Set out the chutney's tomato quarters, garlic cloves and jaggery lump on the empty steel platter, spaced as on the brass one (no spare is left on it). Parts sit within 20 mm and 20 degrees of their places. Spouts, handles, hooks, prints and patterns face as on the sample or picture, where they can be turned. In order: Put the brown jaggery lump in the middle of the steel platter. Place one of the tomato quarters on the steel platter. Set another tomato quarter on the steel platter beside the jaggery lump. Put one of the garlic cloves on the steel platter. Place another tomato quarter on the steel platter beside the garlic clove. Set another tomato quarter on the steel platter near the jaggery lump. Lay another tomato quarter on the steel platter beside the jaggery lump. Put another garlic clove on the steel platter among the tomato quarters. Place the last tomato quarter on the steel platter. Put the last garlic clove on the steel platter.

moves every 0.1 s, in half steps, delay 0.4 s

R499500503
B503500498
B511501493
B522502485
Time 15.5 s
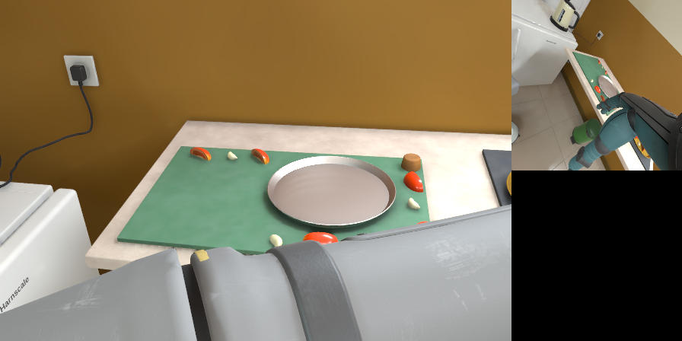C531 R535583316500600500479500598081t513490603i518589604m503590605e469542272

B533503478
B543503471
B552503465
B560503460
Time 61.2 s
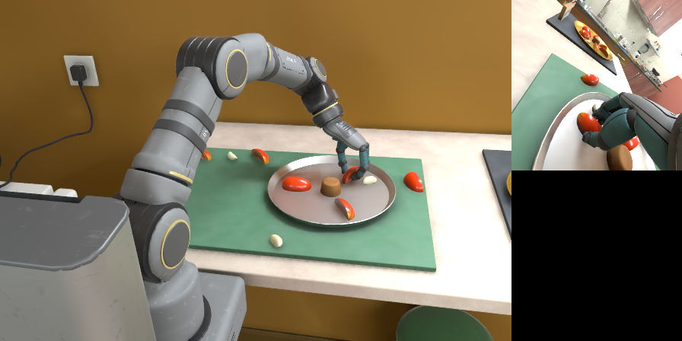C531 R540639474500600500575500434015t513524605i518551605m503551605e479564428

R500498500t500497500i500503500m500503500
R501486498t500494500i500507500m500508500
R503470500t500497500
R514454496500494500500
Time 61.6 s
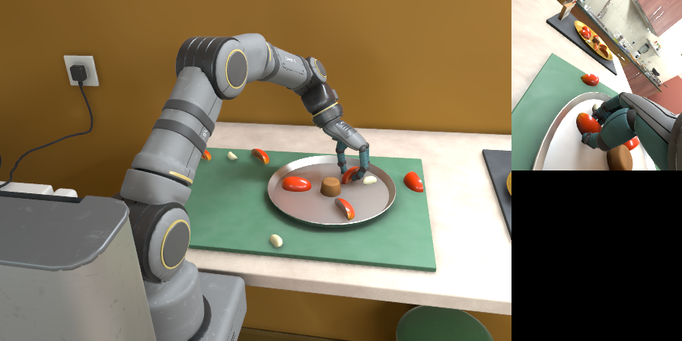C531 R540639474500600500575500434018t513522605i518553606m503553606e479564428

R528448492500486500500
R546454487500468500500i499501500
R558466484500448500500
R566480485500434500500
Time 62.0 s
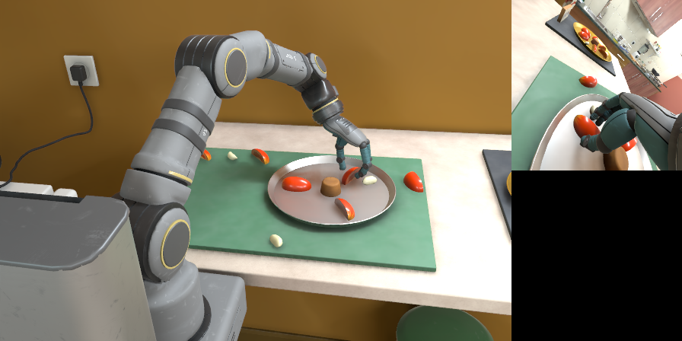C531 R540636474500600500575500434029t513518605i518559606m503560606e479563428

R567488484500428500500
R567496484500428500500
R567500484500430500500
R567504484501434498500
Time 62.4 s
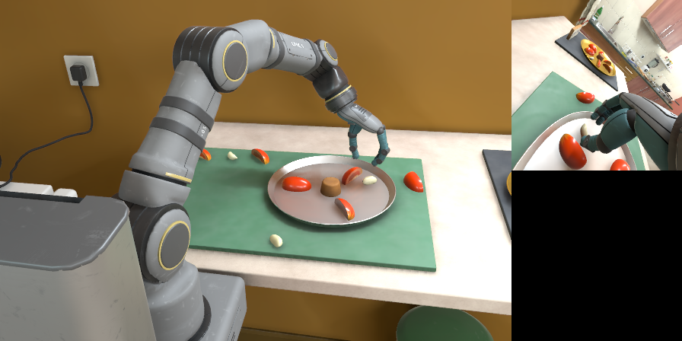C531 R548628472500600500587500452031t513518605i518560606m503561606e480559423

R566506485503442500500
R554506486501460498500
R542506488500478500500
R524502494
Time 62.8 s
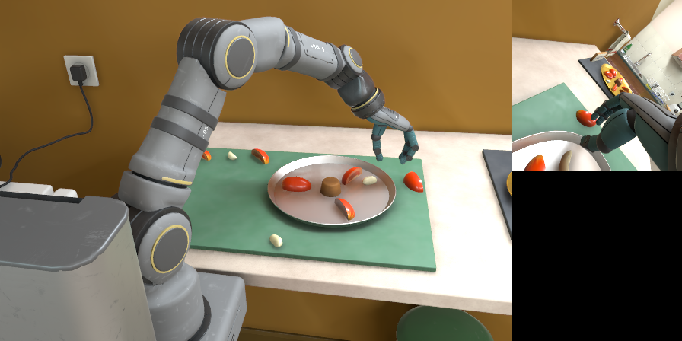C531 R560628469500600499600500493031t513518605i517561606m503561606e483554416

hold
hold
hold
hold
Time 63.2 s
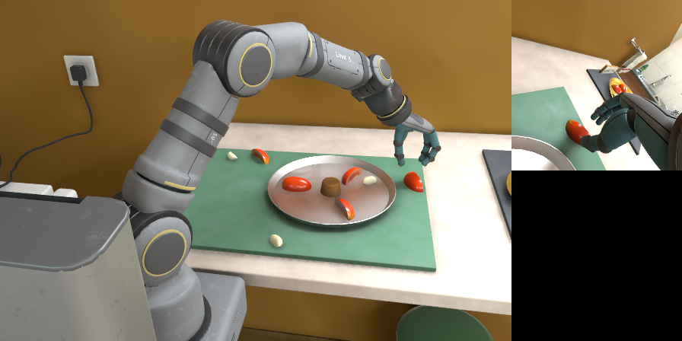C531 R569629467500600500599500516031t513518605i517561606m503561606e488555411

hold
R499500502
R499502502
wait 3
R499518502500498500500
R499536502500496500500
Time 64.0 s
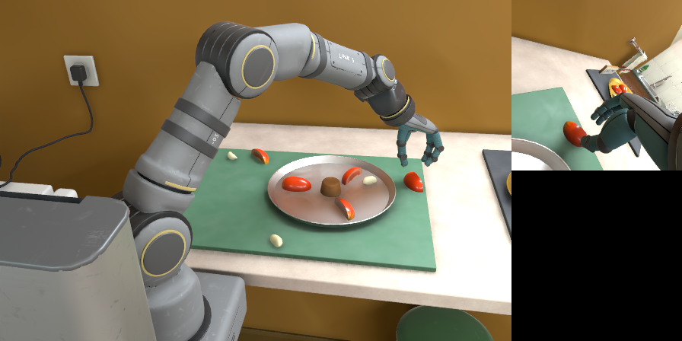C531 R570629467500600500599500516031t513518605i517561606m503561606e489555411

R499548502e515512505
R500548500e513512506
R500540500500498500500
R500532500
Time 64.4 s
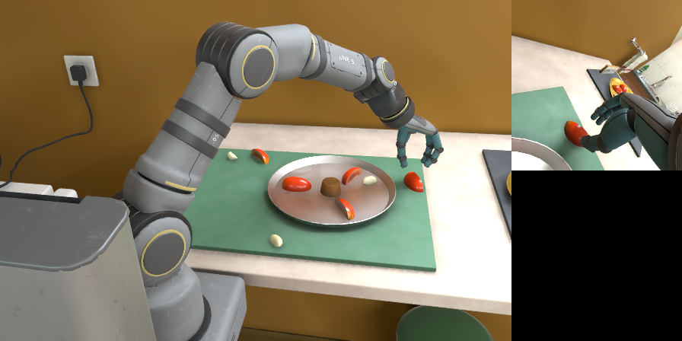C531 R570630467500600500599500517031t513518605i517561606m503561606e489555411

hold
hold
R500500500
hold
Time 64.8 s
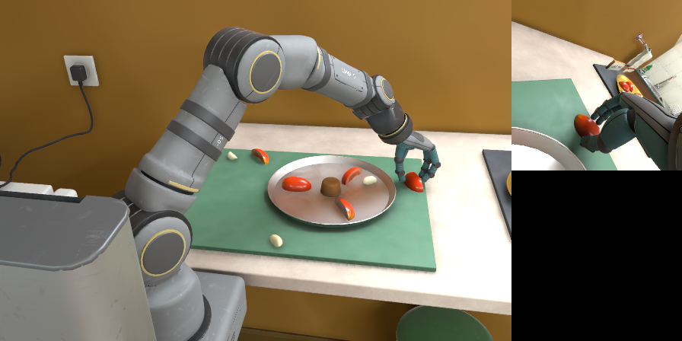C531 R570639467500600500598500518031t513518605i517561606m503561606e492558412

hold
Rt500507500i500494500m500494500
hold
Ri500493500m500494500
Rt500506499i500493499m500494499
Rt500506500i500493500m500494500
Rt500501500i500499500m500496500
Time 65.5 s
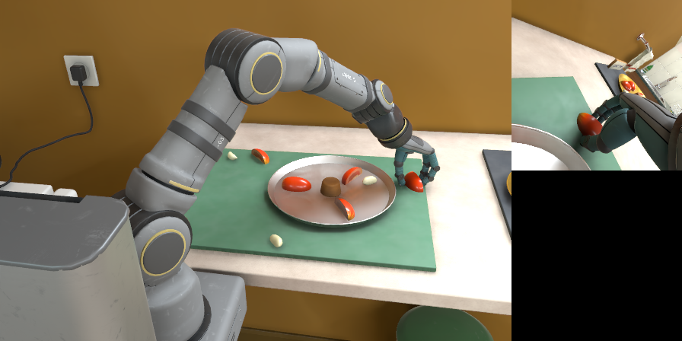C531 R570640467500600500598500519029t513519605i517560606m503560606e492558413

Rt501506498i500497499m500499499
Rt501508497i500496498
Rt501510498i500494499m500497499
Rt500508498
